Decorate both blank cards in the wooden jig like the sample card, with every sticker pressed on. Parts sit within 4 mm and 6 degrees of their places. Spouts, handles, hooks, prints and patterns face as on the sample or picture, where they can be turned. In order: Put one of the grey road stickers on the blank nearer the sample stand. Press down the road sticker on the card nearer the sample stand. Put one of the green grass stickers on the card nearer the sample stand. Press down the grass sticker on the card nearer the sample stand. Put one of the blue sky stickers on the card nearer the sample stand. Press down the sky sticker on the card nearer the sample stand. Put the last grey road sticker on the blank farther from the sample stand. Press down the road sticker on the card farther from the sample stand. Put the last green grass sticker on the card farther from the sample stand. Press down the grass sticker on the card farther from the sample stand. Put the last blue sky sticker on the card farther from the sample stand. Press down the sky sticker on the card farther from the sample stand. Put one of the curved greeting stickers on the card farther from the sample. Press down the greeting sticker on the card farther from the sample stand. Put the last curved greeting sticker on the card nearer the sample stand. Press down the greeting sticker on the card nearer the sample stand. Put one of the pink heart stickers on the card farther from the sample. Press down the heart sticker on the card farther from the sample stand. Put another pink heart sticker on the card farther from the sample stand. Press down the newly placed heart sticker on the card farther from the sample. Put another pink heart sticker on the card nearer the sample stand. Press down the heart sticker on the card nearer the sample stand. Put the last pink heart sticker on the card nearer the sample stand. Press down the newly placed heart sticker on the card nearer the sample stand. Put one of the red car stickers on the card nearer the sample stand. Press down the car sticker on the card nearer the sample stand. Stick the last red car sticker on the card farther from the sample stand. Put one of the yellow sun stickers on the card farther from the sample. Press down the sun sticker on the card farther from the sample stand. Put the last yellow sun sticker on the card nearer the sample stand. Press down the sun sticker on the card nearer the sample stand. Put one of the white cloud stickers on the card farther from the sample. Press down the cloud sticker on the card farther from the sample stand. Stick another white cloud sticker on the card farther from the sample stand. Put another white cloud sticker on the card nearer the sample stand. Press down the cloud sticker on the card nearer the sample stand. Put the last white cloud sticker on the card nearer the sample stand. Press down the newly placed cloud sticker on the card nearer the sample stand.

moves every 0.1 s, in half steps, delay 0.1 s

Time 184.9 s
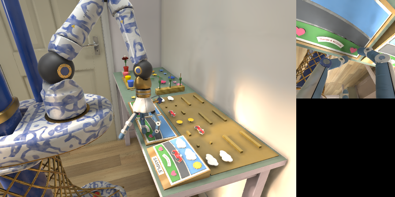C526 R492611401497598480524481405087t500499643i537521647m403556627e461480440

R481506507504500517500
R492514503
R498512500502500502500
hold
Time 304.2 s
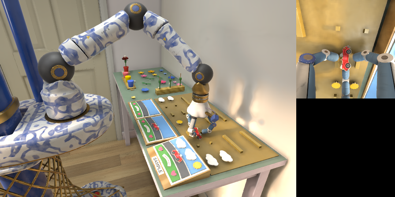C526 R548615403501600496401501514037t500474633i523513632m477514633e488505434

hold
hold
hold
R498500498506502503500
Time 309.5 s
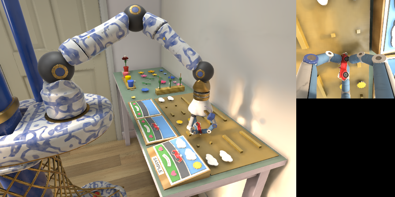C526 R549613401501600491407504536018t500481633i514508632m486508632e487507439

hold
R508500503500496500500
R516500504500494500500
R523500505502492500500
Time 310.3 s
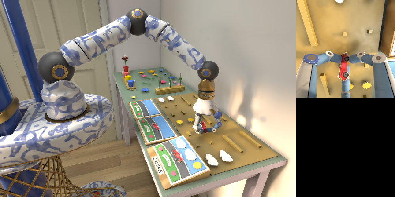C526 R555613403501600491405504530018t500481633i514508632m486508632e490510437

R531502509502492500500
R531506509502492500500
R527510506502494500500
R518514505502494498500
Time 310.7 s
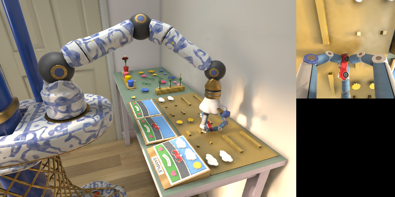C526 R561614405501600492403503525018t500481633i514508632m486508632e493515435

R508516503
R502510500500498500500
hold
hold
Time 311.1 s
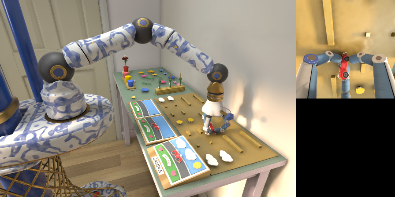C526 R564616406502600492403503522018t500481633i514508632m486508632e494517434

hold
R500500500
R498502500
hold
hold
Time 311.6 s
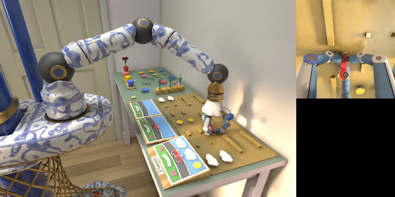C526 R564617406501600492403503522018t500481633i514508632m486508632e494517434

hold
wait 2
Rt500499500i501501500m499501500
Rt500498500i502501500m498501500
Rt500497500i503501500m497502500
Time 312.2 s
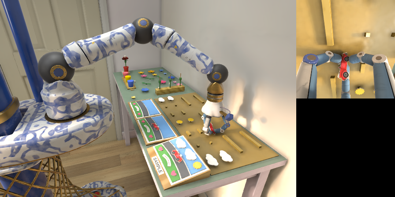C526 R564617406501600492403503522019t500481633i515509632m486509632e494517434

Rt500496500i503502500m497502500
Rt500496500i503502500m497502500
Rt500498500i503502500m497502500
hold
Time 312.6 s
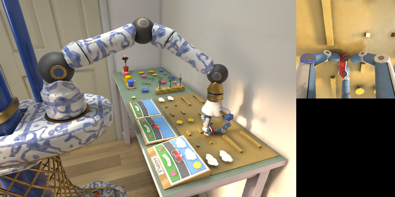C526 R564617406501600492403503522028t500476633i518511632m482511632e494517434

Rm498501501
hold
hold
Rm499500500
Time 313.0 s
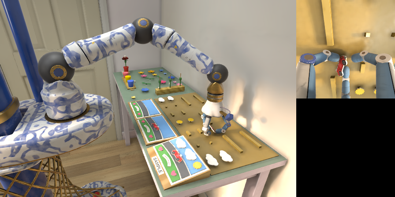C526 R564617406501600492403503522031t500476633i520512632m480512633e494517434

hold
hold
hold
hold
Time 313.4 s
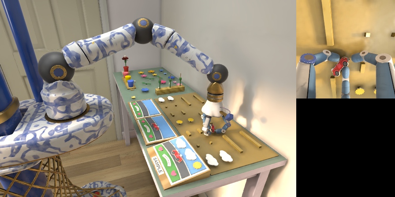C526 R564617406501600492403503522031t500476633i520512632m480512633e494517434

hold
hold
hold
hold
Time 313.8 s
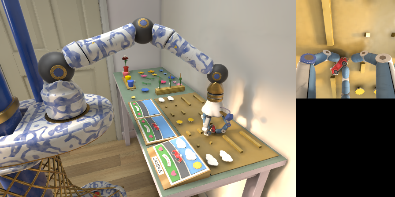C526 R564617406501600492403503522031t500476633i520512632m480512633e494517434

hold
hold
Rt500498500i503501501m498501500
R498500502t500493500i507504501m493504500
R496500501t500493500
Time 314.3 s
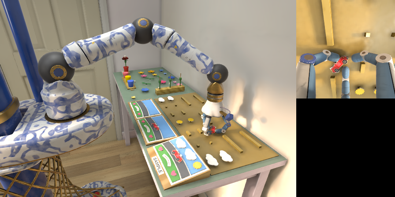C526 R564617406501600492403503522033t500475633i521512632m479512633e494517434

R494500501i505503500
R494498501
R495496503
R497494504
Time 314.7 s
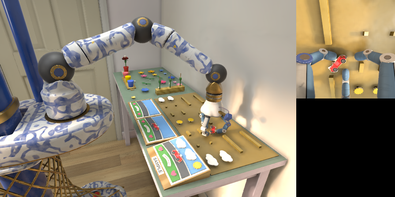C526 R563617406502600492403503522046t500469633i527516633m473516633e494517435

R501494504502500500500
R503496508504500501500
R504498513506498501500
R506500515508498501500
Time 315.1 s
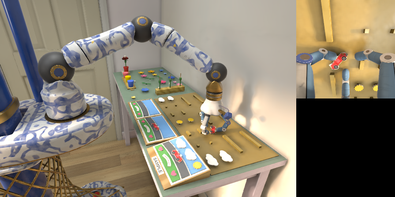C526 R563616408501600494403503522047t500469633i527516633m473516633e493516435

R506500515508498503500
R506502513508500503500
R504502511
R501502506
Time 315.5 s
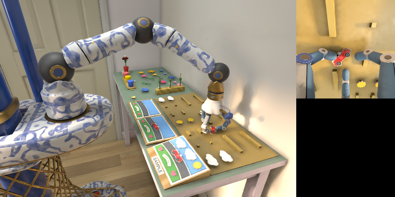C526 R564616411500600499402500521047t500469633i527516633m473516633e495517433

R500500502502500500500
hold
hold
R500498498500486500500t500502500i498499500m502499500
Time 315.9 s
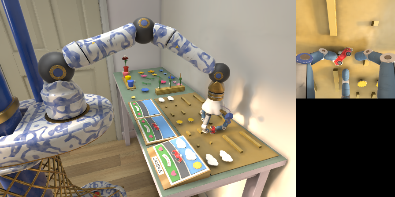C526 R564616411499600500402499521047t500469633i527516633m473516633e495517432

R501496494500474500500i497498499m504498499
R504496486500466500500t500507497i489494495m511494495
R507498483500464500500t500501499i498499499m502498499
R507500483500462500500t500499500i502501501m498501501
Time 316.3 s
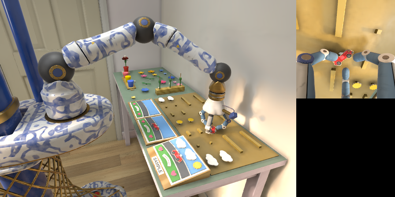C526 R565616409499600500400499503034t500473631i521512630m479512630e495516431

R506502485502464500500
R503506490502472500500t500499501
R501510496500484500500
R500506500500492500500
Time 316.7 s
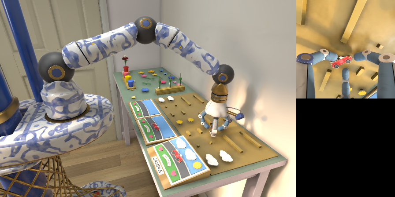C526 R566616407499600501402499480042t500471632i525514632m475514632e497516427

hold
hold
hold
R498500498498502498500t500504500i498499500m502499500
R498502498t500506500i496498500m504498500
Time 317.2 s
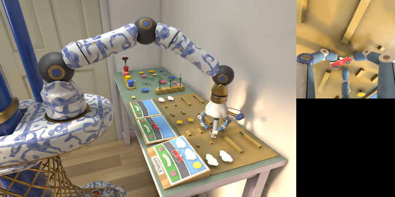C526 R566617407499600501402499478042t500471632i525514632m475514632e497517426

Rt500506500
Rt500504500i496498500m504498500
Rt500499499i499499499m501499499
Rt500501498i497498498m503498498
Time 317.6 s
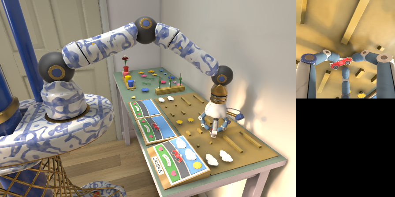C526 R566617407500600500402500479033t500476633i521513632m479512632e497516427

Rt500503497i495497497m505497497
Rt500504498i495497497m505497497
Rt500505498m505497498
Rt500504499i498498500m504498499
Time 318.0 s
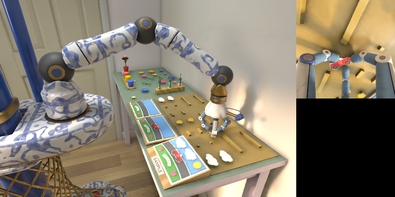C526 R566617406500600500402500479030t500475632i519511631m481511631e497516427

hold
Rt500504498
Ri497499499m503497498
hold
hold
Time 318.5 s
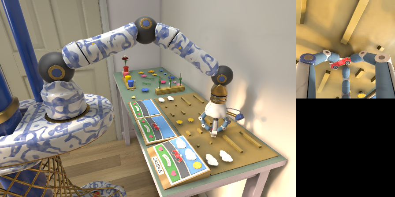C526 R566617406500600500402500479029t500476633i519510631m481512632e497516427

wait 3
R498498500
hold
Rt500505498i496499498m503496498
Rt500505497m504496497
Rt500506497i495499497m505495497
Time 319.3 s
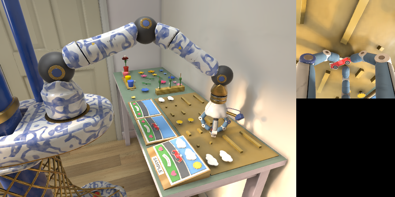C526 R566617406500600500402500479029t500475633i518510631m481511632e497516427

R500496500
hold
hold
Rt500505497i496499498m504495496
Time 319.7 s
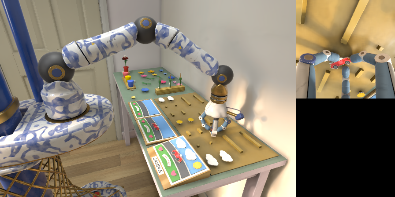C526 R566617406500600500402500479029t500476633i518510631m481512632e497516427

Rt500504498i498500499m503496498
hold
Rt500505497i497500498m504495497
Ri496500498
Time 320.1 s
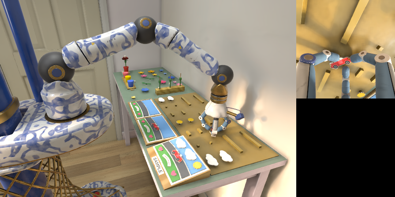C526 R566617406500600500402500479029t500476633i518510631m481512632e497516427

hold
Rt500506497i495499498m505494496
Rt500507496i494498497m507493495
Rt500508496i493498497
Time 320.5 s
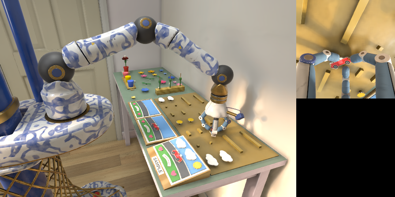C526 R566617406500600500402500479029t500476633i518510631m481512632e497516427

Rm508492494
hold
hold
R498500502499500504500t500507496m506493495
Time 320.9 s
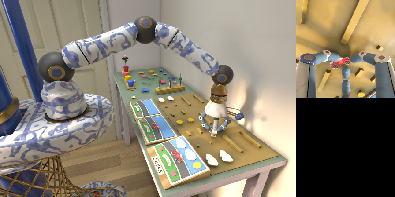C526 R566617406500600500402500478029t500476633i518510631m481512632e497516427

R498500502497500506500
R500502502497500508500i494499497
R500504502499500508500t500505499i497498499m503500501
R502500498499500506500t500496503i506502504m495505505
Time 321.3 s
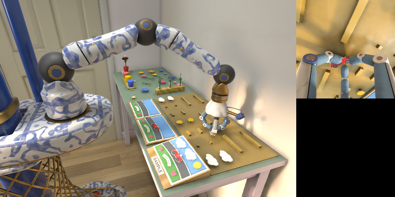C526 R565617407496600499402495478016t500482629i513509628m486505627e497518427

R500500498499500504500
hold
R500498500t500499501m498502501
R500500500
